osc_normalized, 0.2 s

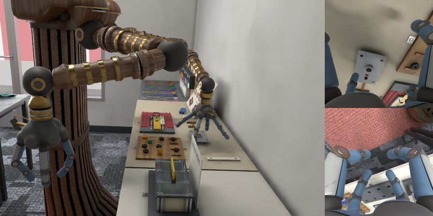R 48 -721 198, 0 0 -100, 94 34 0, 60, tips 0 -40 179, 40 0 179, 0 40 179, -40 0 179. L 645 -50 76, -1 1 -100, -47 -88 -1, 184, tips 0 102 179, 144 0 159, 0 -102 179, -146 0 157. Base. Camera 349 -1459 644, 5 96 -29, 100 -3 5

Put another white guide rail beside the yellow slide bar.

[-0.002, -0.001, 0.000, 0.000, 0.000, 0.000, 0.39, 0.000, 0.000, 0.000, 0.000, 0.000, 0.000, 0.000, 0.000, 0.000, 0.000, 0.000, 0.000, 0.149, -0.245, 0.000, 0.005, -0.001, -0.420, -0.88, 0.000, 0.000, 0.000, 0.000, 0.000, 0.000, 0.000, 0.000, 0.000, 0.000, 0.000, 0.000, 0.000, 0.000, 0.000]
